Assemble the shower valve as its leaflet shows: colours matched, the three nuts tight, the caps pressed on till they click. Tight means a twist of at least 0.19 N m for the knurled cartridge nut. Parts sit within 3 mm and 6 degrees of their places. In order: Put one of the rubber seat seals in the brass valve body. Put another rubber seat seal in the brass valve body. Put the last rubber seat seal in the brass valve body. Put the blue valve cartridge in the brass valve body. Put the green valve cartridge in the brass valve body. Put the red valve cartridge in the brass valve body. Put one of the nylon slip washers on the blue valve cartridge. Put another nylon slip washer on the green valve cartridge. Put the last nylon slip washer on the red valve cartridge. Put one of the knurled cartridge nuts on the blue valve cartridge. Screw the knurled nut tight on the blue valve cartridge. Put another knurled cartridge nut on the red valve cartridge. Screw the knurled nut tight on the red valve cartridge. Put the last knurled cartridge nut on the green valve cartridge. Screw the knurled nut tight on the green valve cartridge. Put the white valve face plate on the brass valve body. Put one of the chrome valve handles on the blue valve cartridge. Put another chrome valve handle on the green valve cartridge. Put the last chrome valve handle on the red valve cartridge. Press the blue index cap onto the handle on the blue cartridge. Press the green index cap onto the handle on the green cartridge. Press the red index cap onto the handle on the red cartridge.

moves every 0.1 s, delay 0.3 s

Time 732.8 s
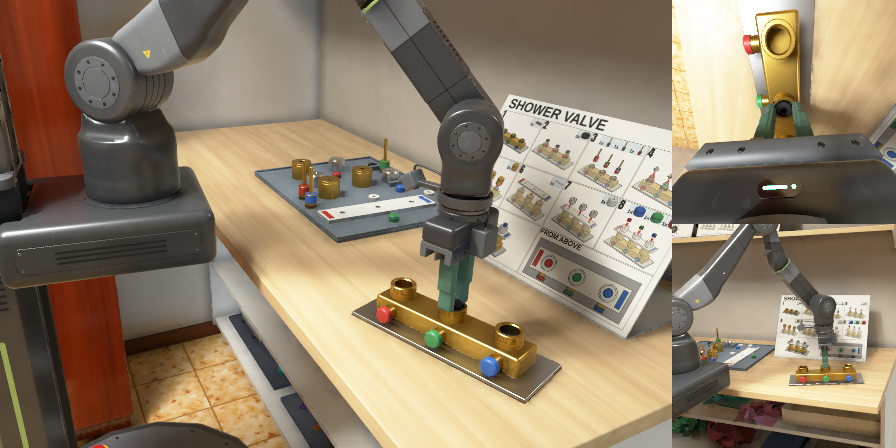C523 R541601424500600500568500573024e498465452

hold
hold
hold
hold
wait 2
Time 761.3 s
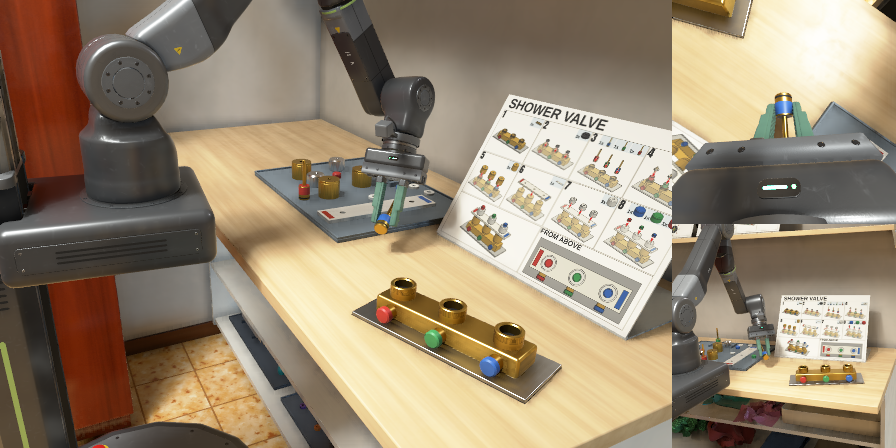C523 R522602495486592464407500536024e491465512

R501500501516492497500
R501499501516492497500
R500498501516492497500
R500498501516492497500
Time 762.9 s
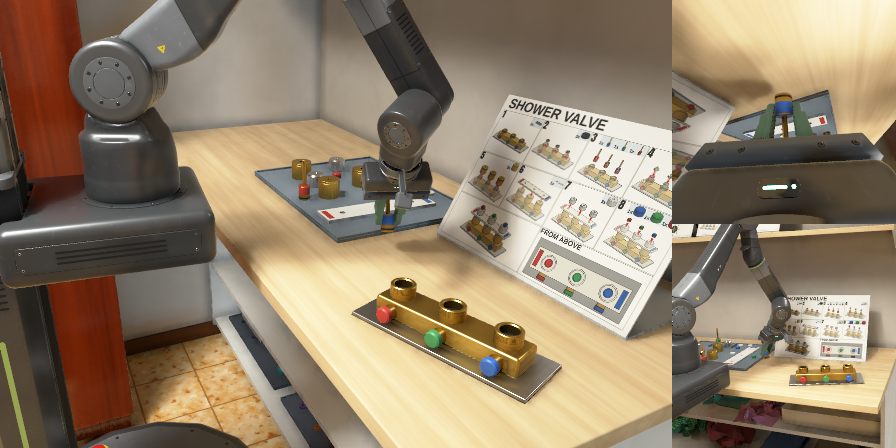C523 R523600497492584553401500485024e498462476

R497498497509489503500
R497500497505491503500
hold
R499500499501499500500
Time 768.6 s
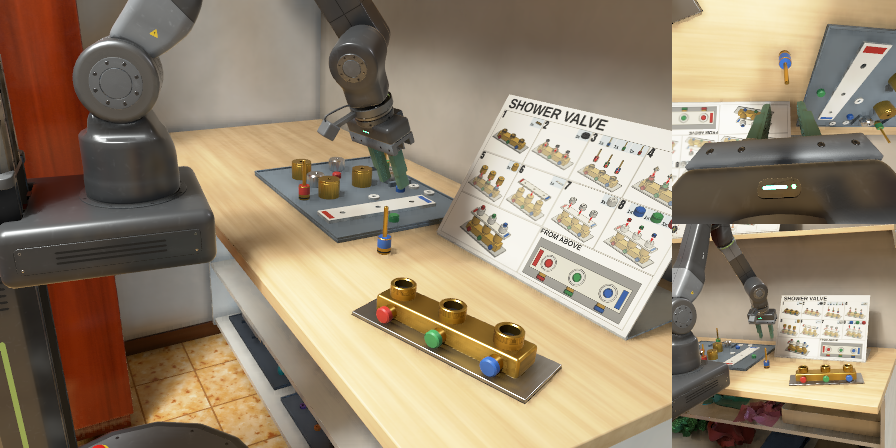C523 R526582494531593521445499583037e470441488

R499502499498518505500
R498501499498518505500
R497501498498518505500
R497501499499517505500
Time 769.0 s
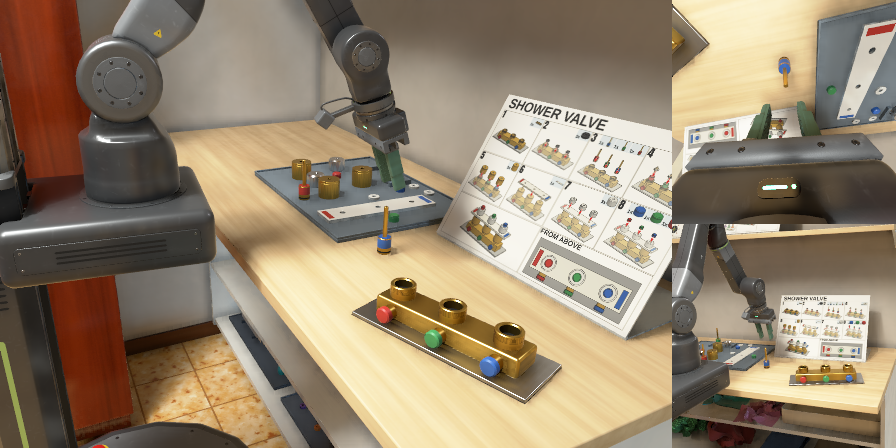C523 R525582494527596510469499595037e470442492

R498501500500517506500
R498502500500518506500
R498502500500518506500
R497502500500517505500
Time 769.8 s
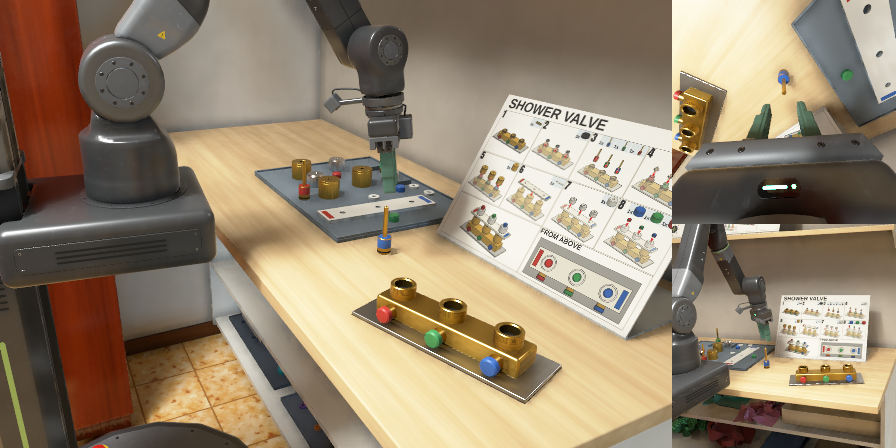C523 R524584494512599497520500598037e473445495

R498503501502517504500
R497504501502517504500
R498505501502517503500
R498508501501514502500
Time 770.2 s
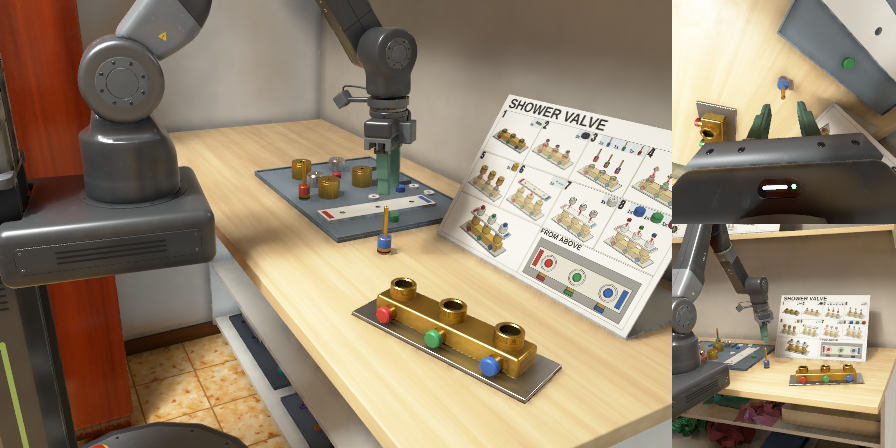C523 R523586494504600498546500589037e476446495

R498509500501511501500
R499505500
hold
hold
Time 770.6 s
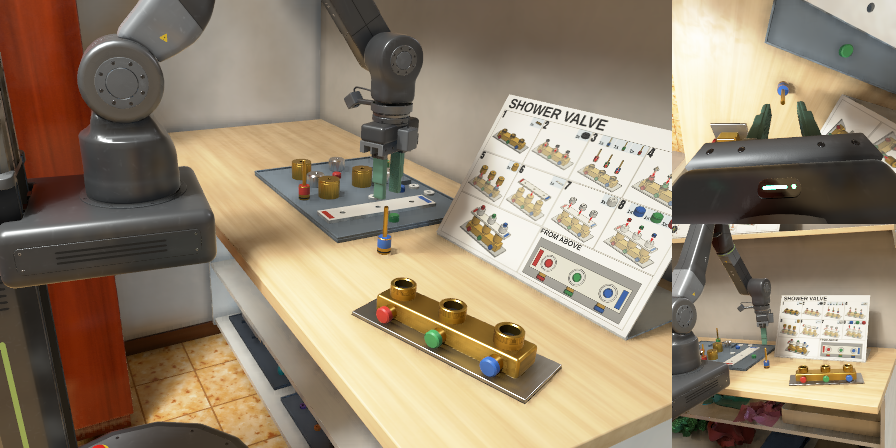C523 R522589495500600500565500576037e479449496

hold
hold
hold
R499500499
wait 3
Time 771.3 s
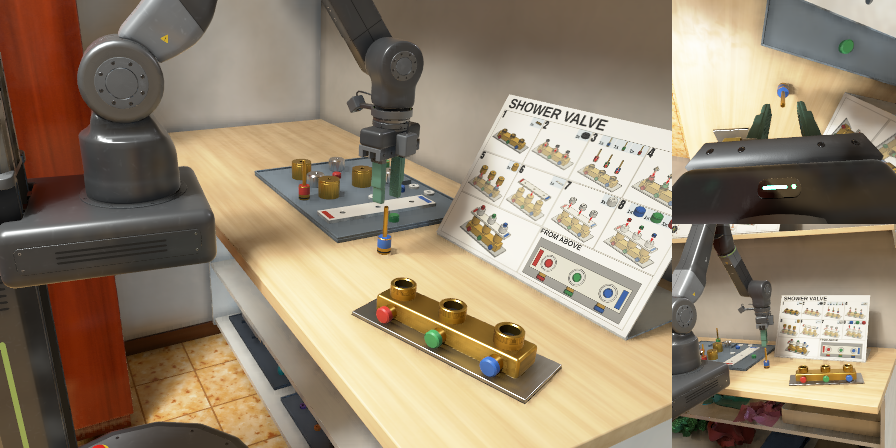C523 R523590495500600500567500574037e479449496

R499511498
R499525498
R500538498
R500542499
R499536500
R499525500
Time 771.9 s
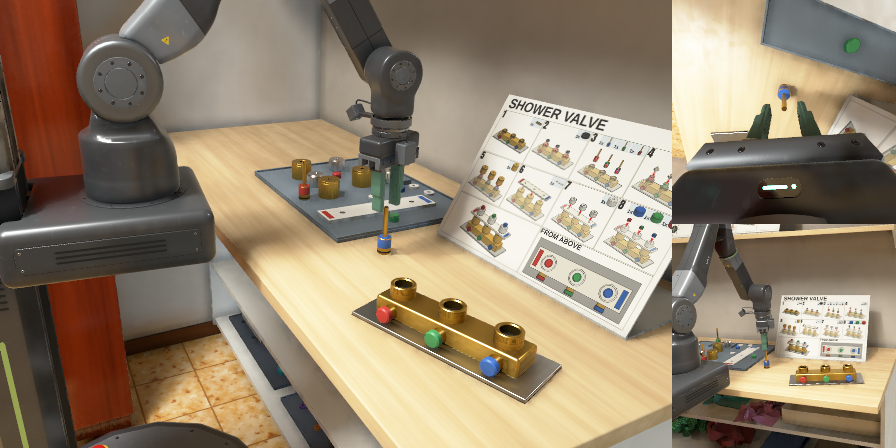C523 R522597494500600500567500574037e487455498

R498512500
hold
R499499500
R500499499500501500479
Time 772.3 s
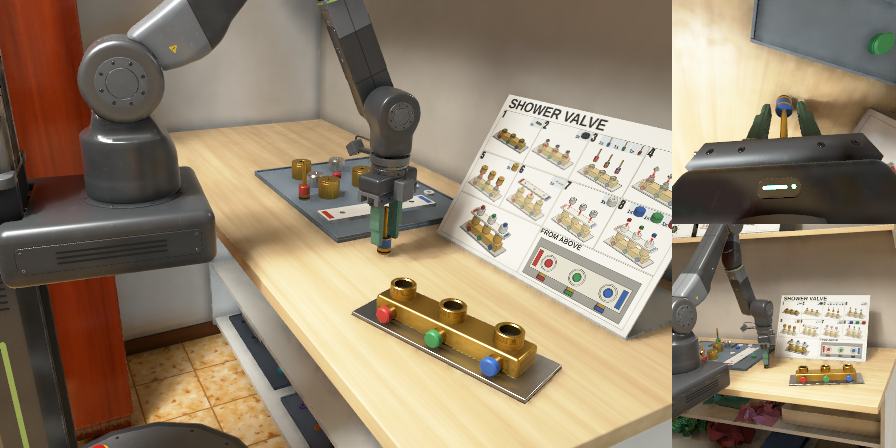C523 R522611494500600500567500574037e495464501

hold
R499500500
hold
hold
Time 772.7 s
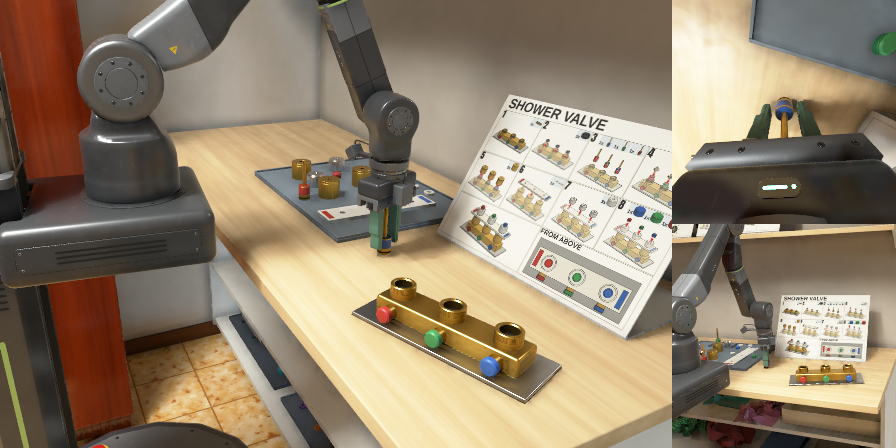C523 R523611494500600500567500574037e495464501

hold
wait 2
R503490493
R507481484
R514479470
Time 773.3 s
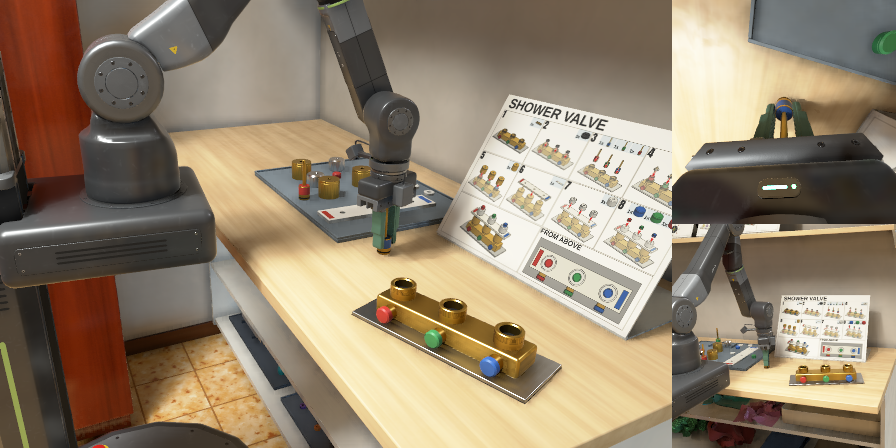C523 R522611494500600500568500574024e495464501

R519483459
R522486452
R523487451
R522487452
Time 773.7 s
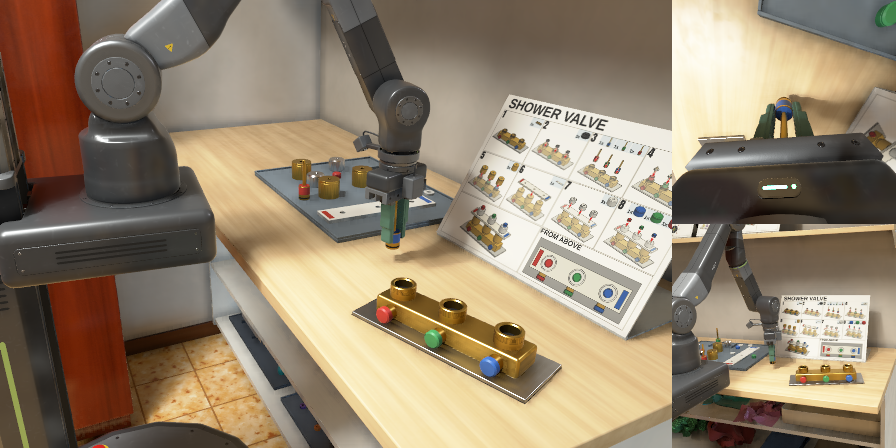C523 R528604482500600501568500574024e493460491

R521488452
R521489452
R521489452
R521489451
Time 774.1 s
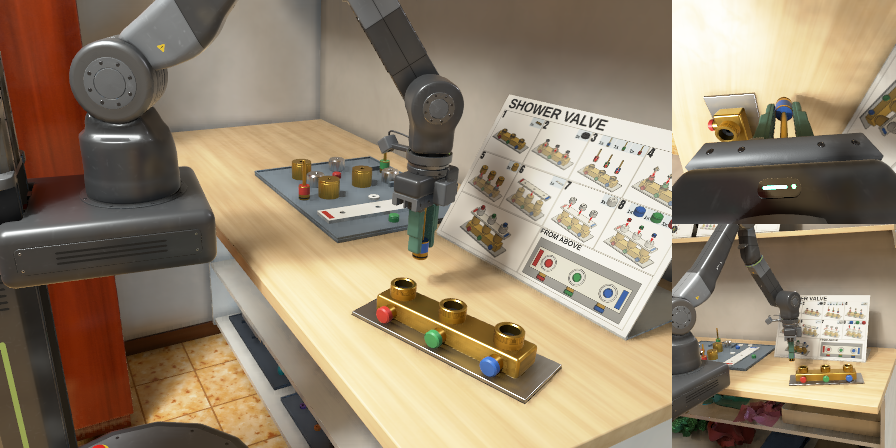C523 R537599461500600501568500574024e495459475

R521490451
R520491451
R519491451
R519492451499501499500
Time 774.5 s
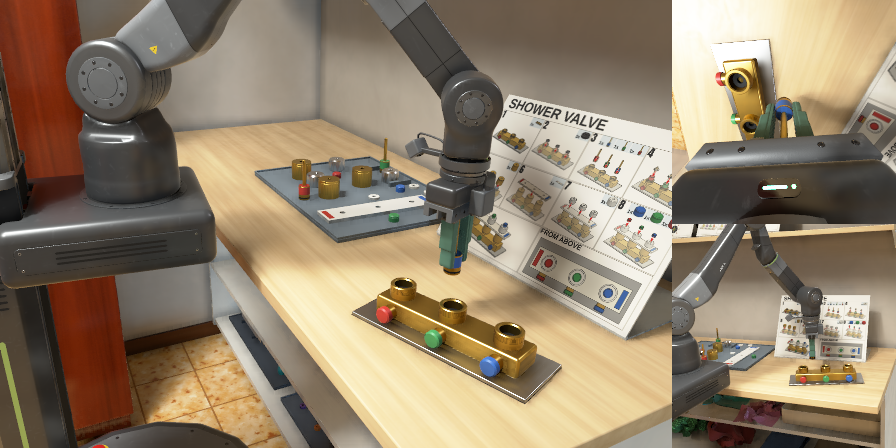C523 R547594436499600501568500574024e496461462

R518495452
R514498460
R509500471
R504500485
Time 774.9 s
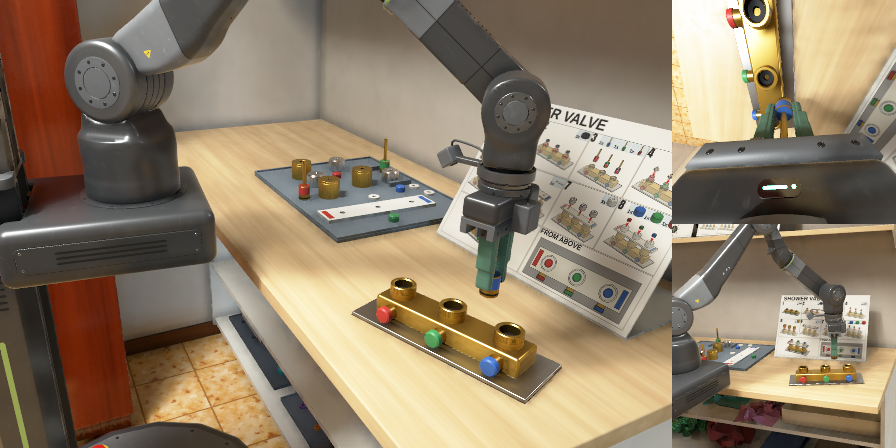C523 R555592415500600500568500573024e498466450

hold
R499498501
hold
hold
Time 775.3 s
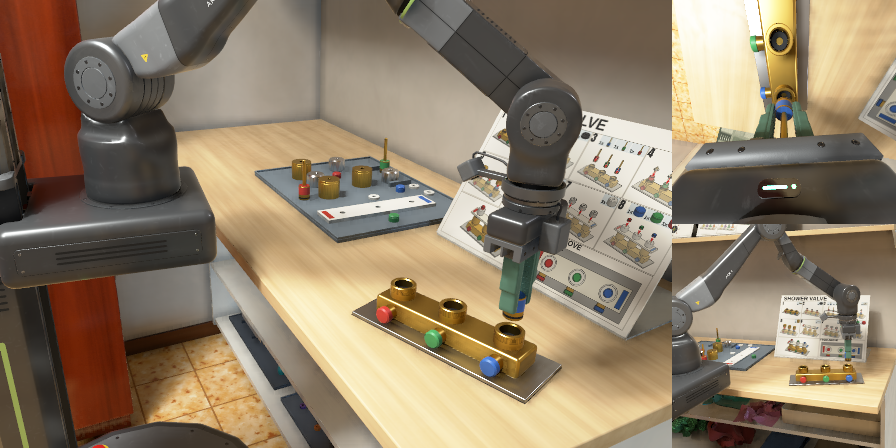C523 R557593409500600500568500573024e500470446

hold
hold
R499498501
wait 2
R499499501
hold
R498503501
R498509501
R498513501
R499512500
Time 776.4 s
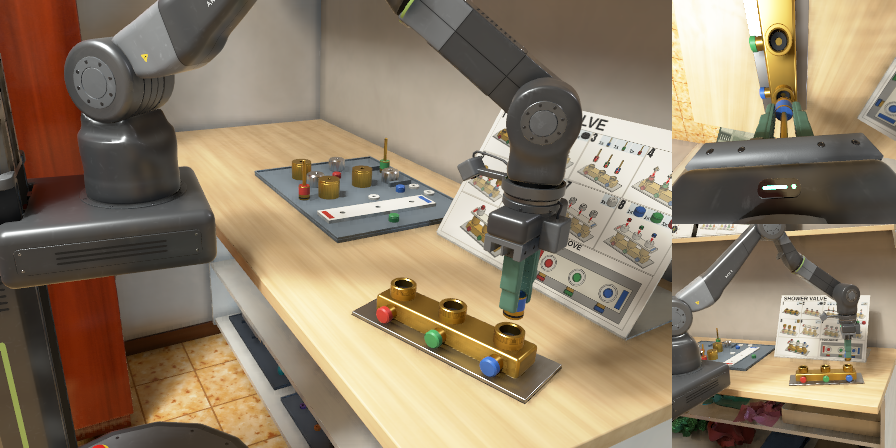C523 R557592410500600500568500573024e500470446

R499510500
R499509500
R499507501
hold
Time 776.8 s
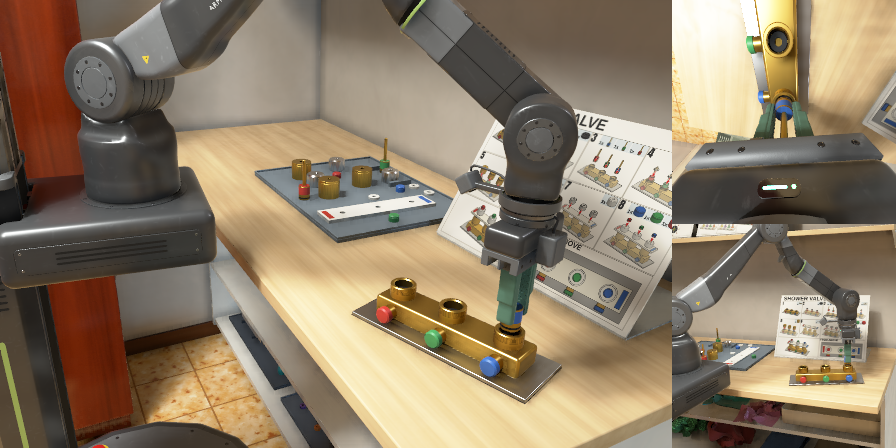C523 R557599410500600500568500573024e502473445

hold
R499500501500500500514
R499499501500500500513
hold
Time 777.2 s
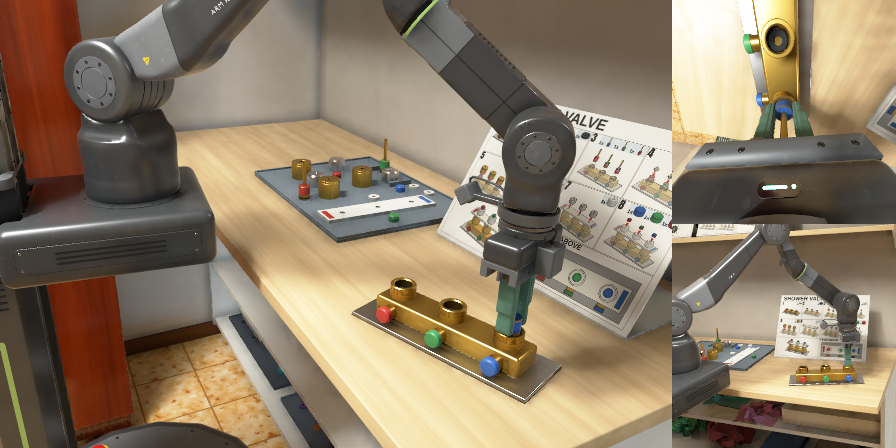C523 R557600410500600500568500573024e503474445

hold
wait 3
R498489500
R497481502
R489482512500501500500
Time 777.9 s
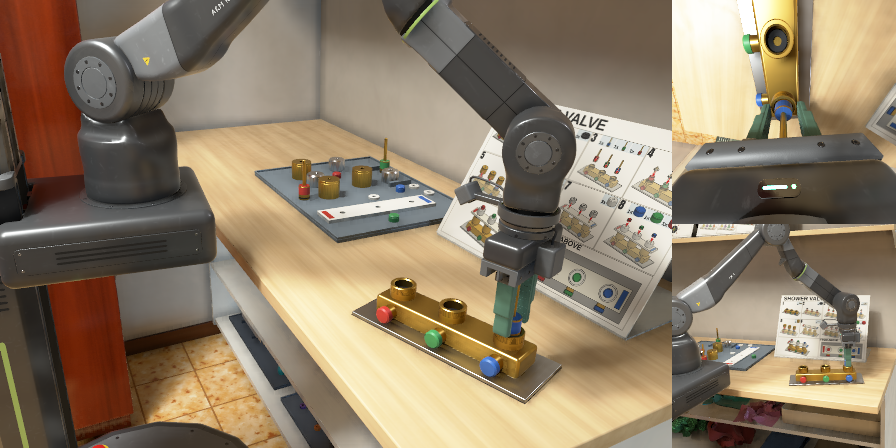C523 R557600410500600500568500573037e503474445

R481489524500502500500
R476494536500503500500
R475497546500503500500
R478499551500503500500
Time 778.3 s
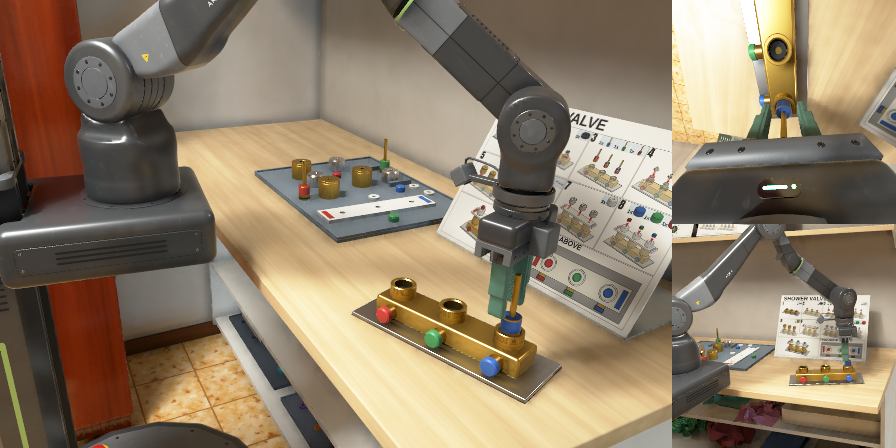C523 R553594415500600500569500572037e499468449

R481499553500503500500
R484498553
R486497554501502500500
R488497554
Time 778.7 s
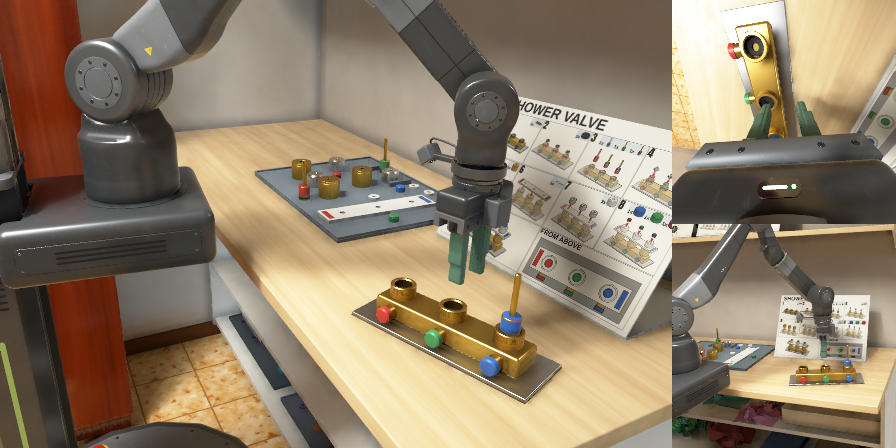C523 R544594436500600499573500569037e495460461

R489498555
R490497555500501500500
R491497555
R492497555501501500500
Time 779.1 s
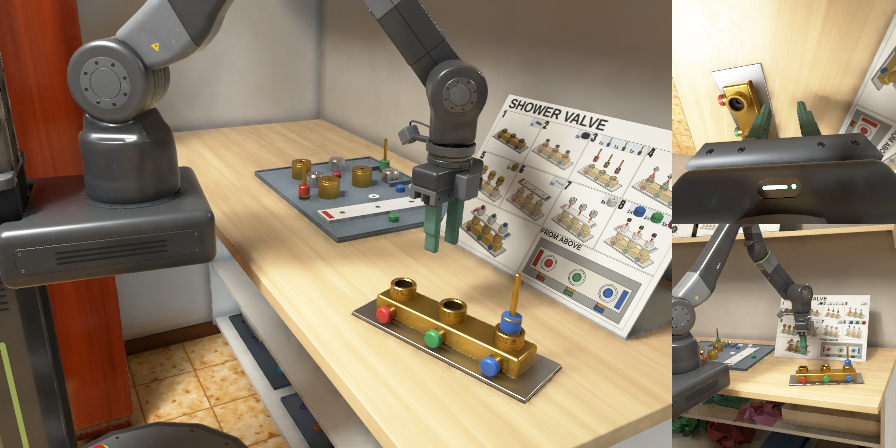C523 R540593463500600500574500567037e492456475

R493497555
R494496555
R495496555
R495496555
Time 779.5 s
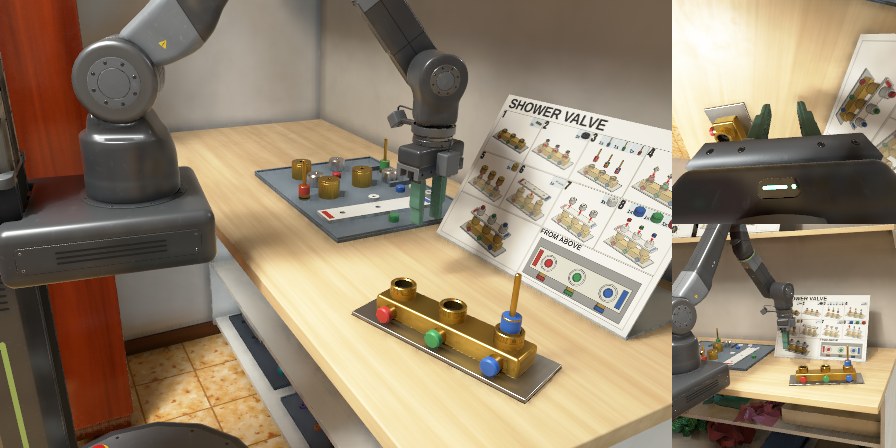C523 R537592486500600500575500566037e488455489

R495496554
R495496554
R496496555
R496497555
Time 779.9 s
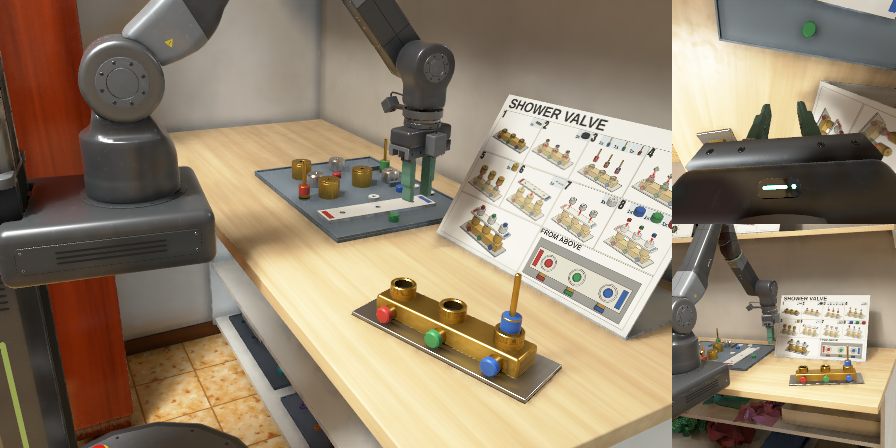C523 R536590510500600500575500566037e484455503

R496496554500499500500
R496496554
R496496554501499500500
R496496554501499500500
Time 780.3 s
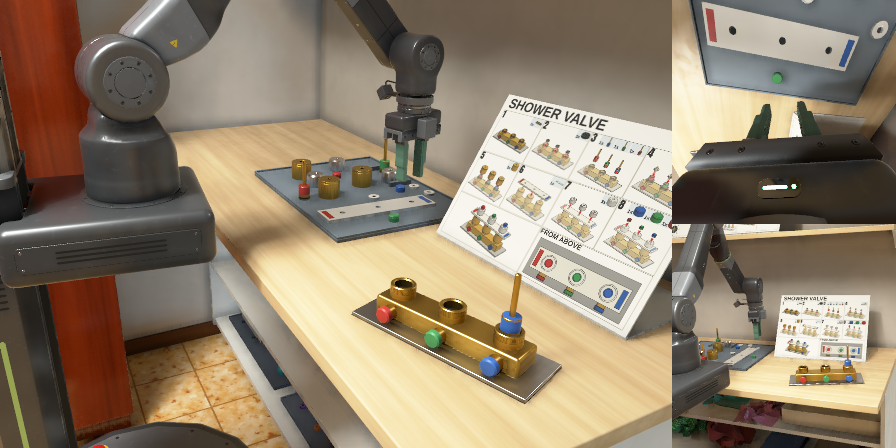C523 R535589531500600499575500567037e481457515

R496496554501499500500
R496496554501498500500
R495496554
R495496554500498500500
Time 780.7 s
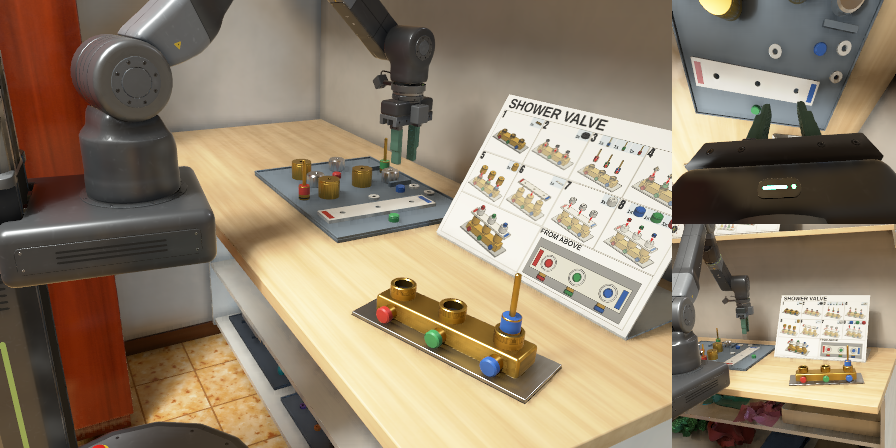C523 R535588558500600500573500568037e477462526

R495496554500498500500
R494497554501498500500
R493497553501497500500
R492498553501497500500
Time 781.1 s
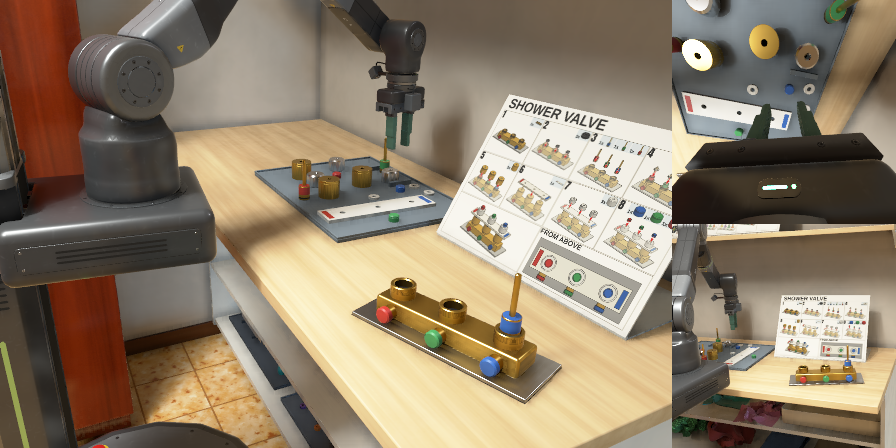C523 R534586579500600499572501570037e475469538

R491499551501497500500
R491503541
R493505529500498500500
R496503514
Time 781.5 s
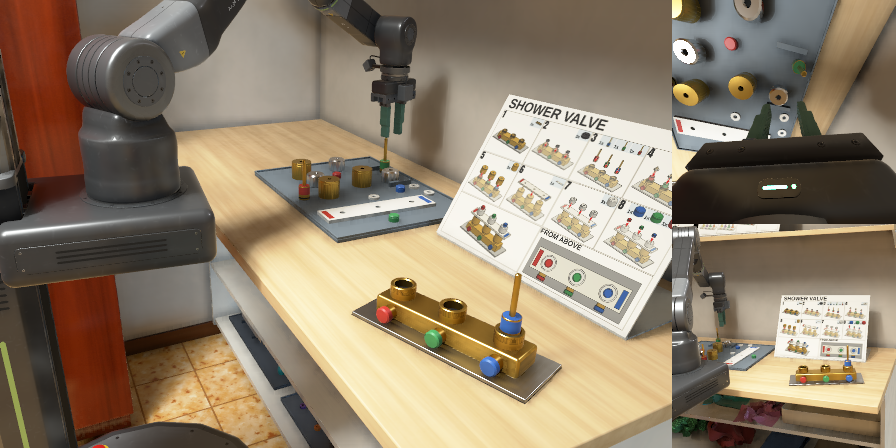C523 R531586603500600500569500573037e472480549

hold
R499499498
hold
hold
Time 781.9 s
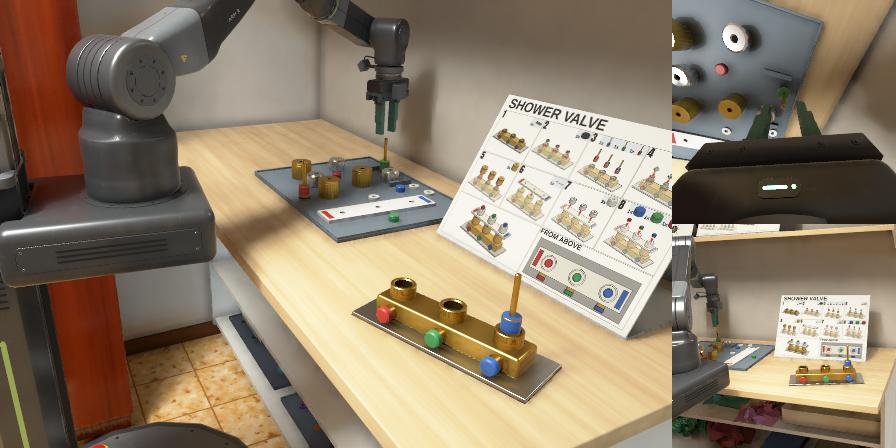C523 R529587611500600499567501574037e471485553

hold
R500499498
R500499497
hold
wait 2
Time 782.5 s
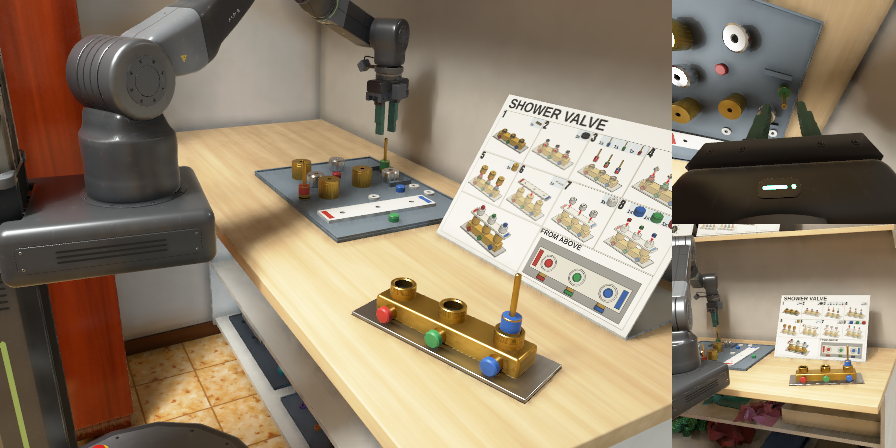C523 R529588611500600500567500574037e471485553

R501511499
R501525498
R501538498
R500541498
R500535499
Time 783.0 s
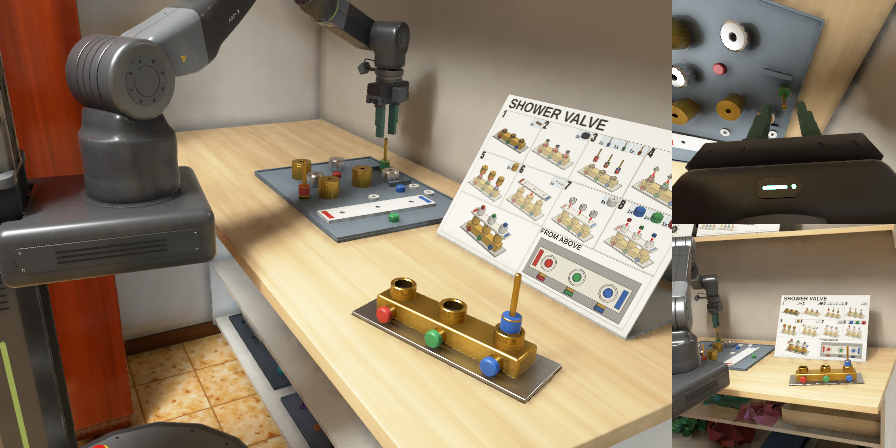C523 R530593611500600500567501574037e472488554

R500524499
R499512499
hold
hold
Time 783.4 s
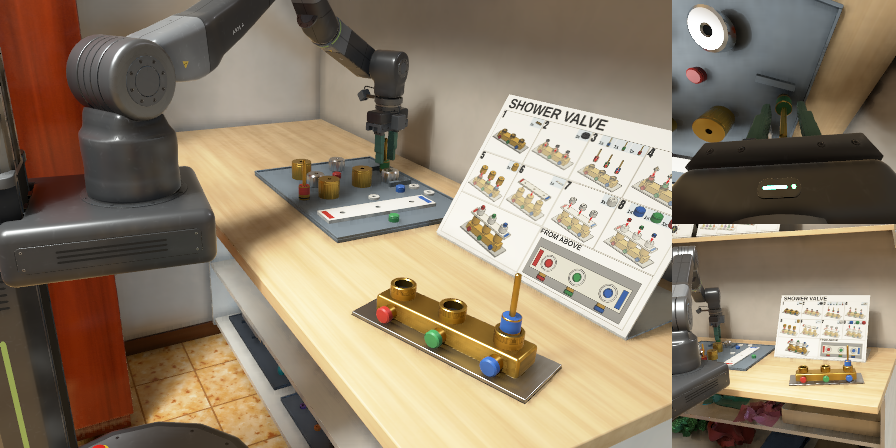C523 R530608610500600499567501574037e475497557

R500499499501500500479
hold
hold
hold
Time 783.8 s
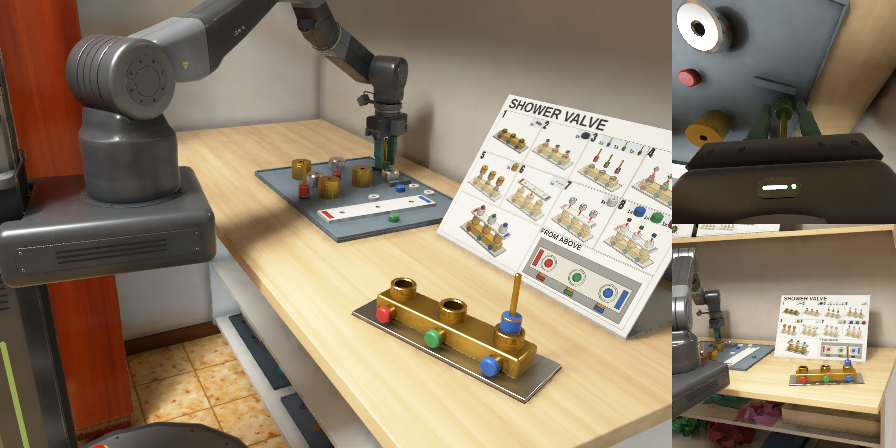C523 R530609611500600500567500574037e475498557

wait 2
R500485496
R500472490
R502466475
R503470459500501500500
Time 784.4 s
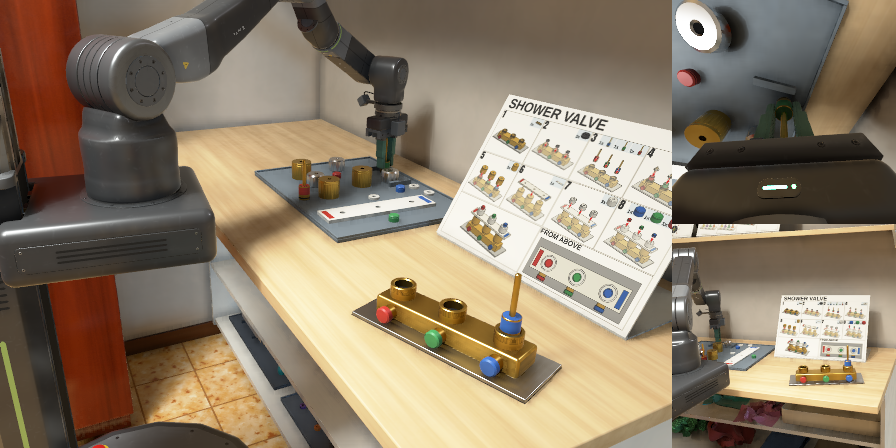C523 R530608610500600500567500574024e475496557

R505477450
R505485446499501500500
R504491445499501500500
R504494444
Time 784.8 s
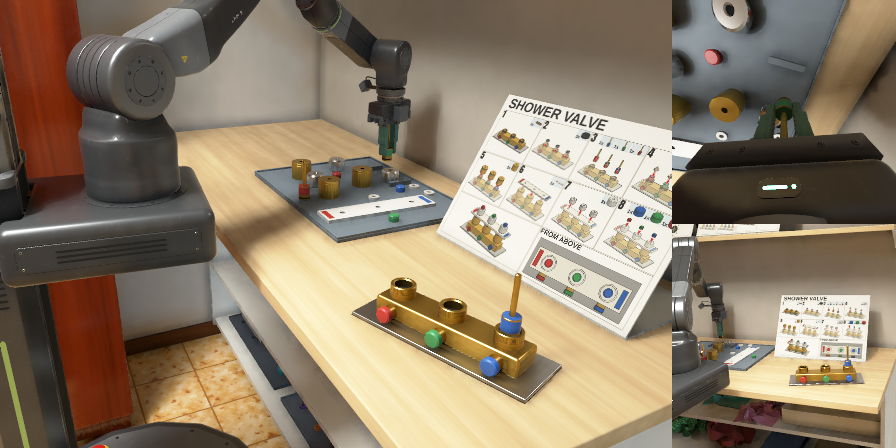C523 R531596598500600501568499573024e475480547

R505495443
R505496443
R504497444500501500500
R504498444
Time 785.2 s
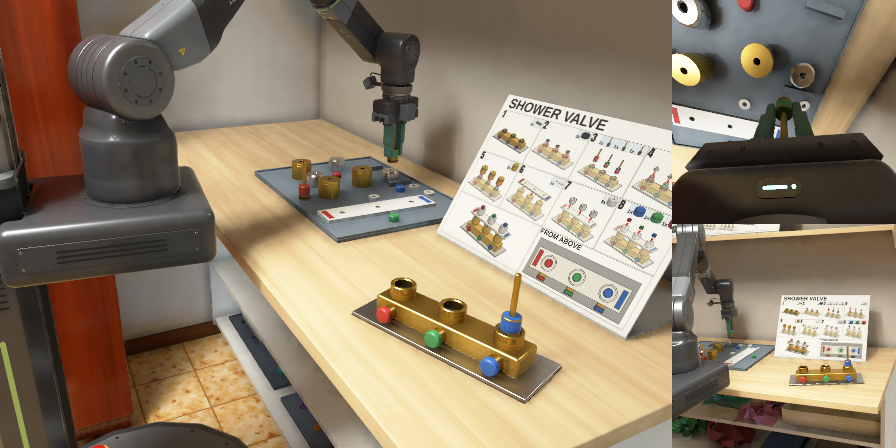C523 R532593574500600500569500573024e477469535

R505498444
R505499444
R504499444
R504499444
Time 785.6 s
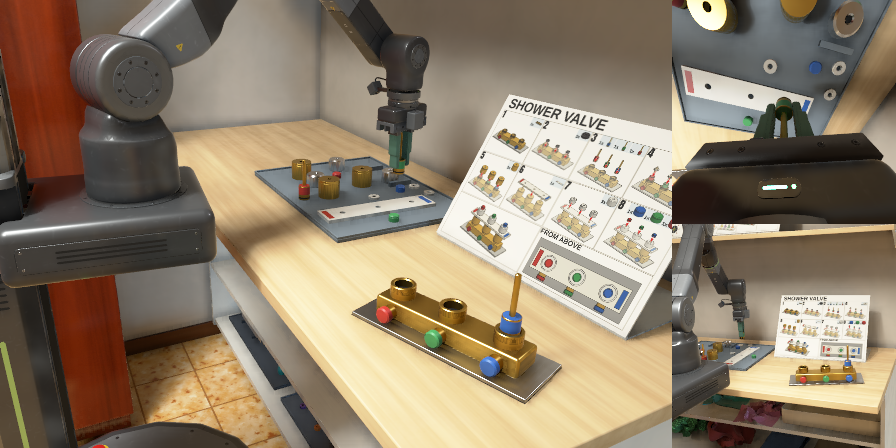C523 R534592550500600501569499572024e480462523

R504499444
R504500444
R504500444
R504499444
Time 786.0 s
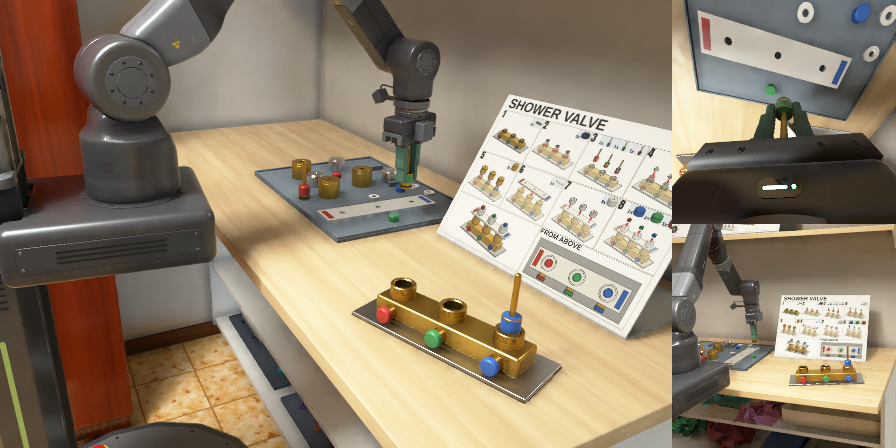C523 R536592523500600501569499572024e483458511

R504499444
R504500444
R505500445
R504499445
